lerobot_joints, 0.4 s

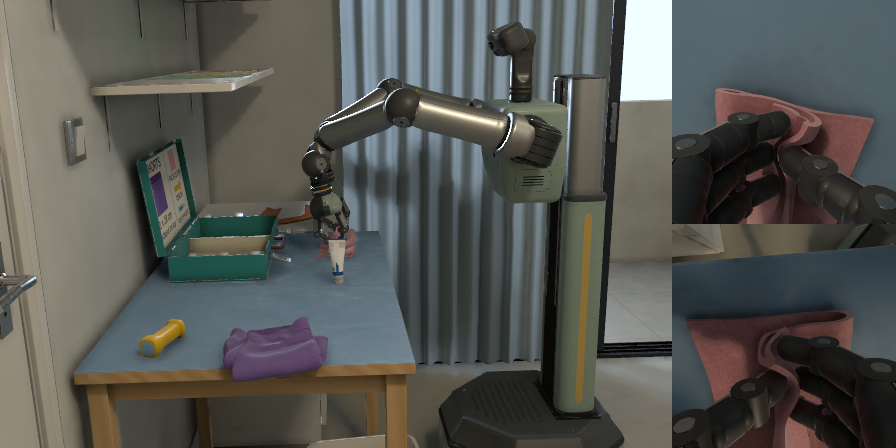R joints 111 5 -131 69 -67 44 -30, 589 -97 816, -21 0 -98, -98 -1 21, 3, tips 0 -7 143, 23 5 144, 0 13 147, -23 8 145. L joints 110 4 -131 66 -68 44 -32, 597 88 816, -20 0 -98, 98 -1 -20, 2, tips 0 6 142, 23 -6 144, 0 -13 147, -23 -7 145. Torso joints 588. Base. Camera 581 2034 1352, 1 -97 -24, -100 0 -3
{"right_j1.pos": 111.5, "right_j2.pos": 5.3, "right_j3.pos": -131.3, "right_j4.pos": 68.8, "right_j5.pos": -67.2, "right_j6.pos": 44.1, "right_j7.pos": -30.3, "right_grip.pos": 2, "right_thumb_x.pos": 0.0, "right_thumb_y.pos": -6.9, "right_thumb_z.pos": 143.0, "right_index_x.pos": 23.0, "right_index_y.pos": 4.9, "right_index_z.pos": 144.3, "right_middle_x.pos": 0.0, "right_middle_y.pos": 13.4, "right_middle_z.pos": 147.3, "right_ring_x.pos": -23.0, "right_ring_y.pos": 7.7, "right_ring_z.pos": 145.5, "left_j1.pos": 110.4, "left_j2.pos": 3.7, "left_j3.pos": -130.7, "left_j4.pos": 65.7, "left_j5.pos": -68.2, "left_j6.pos": 44.1, "left_j7.pos": -31.5, "left_grip.pos": 1, "left_thumb_x.pos": 0.0, "left_thumb_y.pos": 6.4, "left_thumb_z.pos": 141.9, "left_index_x.pos": 23.0, "left_index_y.pos": -5.5, "left_index_z.pos": 144.3, "left_middle_x.pos": 0.0, "left_middle_y.pos": -13.1, "left_middle_z.pos": 146.6, "left_ring_x.pos": -23.0, "left_ring_y.pos": -7.4, "left_ring_z.pos": 144.9, "t1.pos": 587.9, "forward.pos": 0.0, "left.pos": 0.0, "turn_left.pos": 0.0}

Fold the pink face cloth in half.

{"right_j1.pos": 113.8, "right_j2.pos": 8.6, "right_j3.pos": -128.2, "right_j4.pos": 75.3, "right_j5.pos": -67.2, "right_j6.pos": 40.1, "right_j7.pos": -27.1, "right_grip.pos": 0, "right_thumb_x.pos": 0.0, "right_thumb_y.pos": 2.3, "right_thumb_z.pos": 138.6, "right_index_x.pos": 23.0, "right_index_y.pos": 3.2, "right_index_z.pos": 143.6, "right_middle_x.pos": 0.0, "right_middle_y.pos": 2.2, "right_middle_z.pos": 143.2, "right_ring_x.pos": -23.0, "right_ring_y.pos": 2.7, "right_ring_z.pos": 143.5, "left_j1.pos": 112.7, "left_j2.pos": 6.9, "left_j3.pos": -127.4, "left_j4.pos": 72.3, "left_j5.pos": -68.5, "left_j6.pos": 39.6, "left_j7.pos": -27.6, "left_grip.pos": 0, "left_thumb_x.pos": 0.0, "left_thumb_y.pos": -0.6, "left_thumb_z.pos": 138.6, "left_index_x.pos": 23.0, "left_index_y.pos": -5.1, "left_index_z.pos": 143.3, "left_middle_x.pos": 0.0, "left_middle_y.pos": -4.9, "left_middle_z.pos": 143.5, "left_ring_x.pos": -23.0, "left_ring_y.pos": -4.7, "left_ring_z.pos": 143.7, "t1.pos": 587.9, "forward.pos": 0.0, "left.pos": 0.1, "turn_left.pos": 0.0}
